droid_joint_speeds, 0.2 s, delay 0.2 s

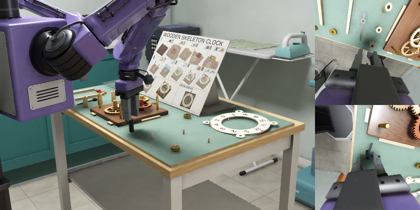R joints 132 27 40 127 -55 -57 -11, 374 -119 70, 0 0 -100, 98 21 0, 36. L joints 142 48 32 119 -46 -76 67, 440 240 132, 0 0 -100, -5 -100 0, 30. Torso joints 754. Base. Camera -486 -1072 501, 69 66 -30, 69 -73 -2

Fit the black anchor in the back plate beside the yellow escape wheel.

[0.00, 0.00, -0.01, 0.00, 0.00, 0.00, -0.02, 1.00, 0.00, 0.00, 0.00, 0.00, 0.00, 0.00, 0.00, 0.68, 0.000, 0.000, 0.000, 0.00]
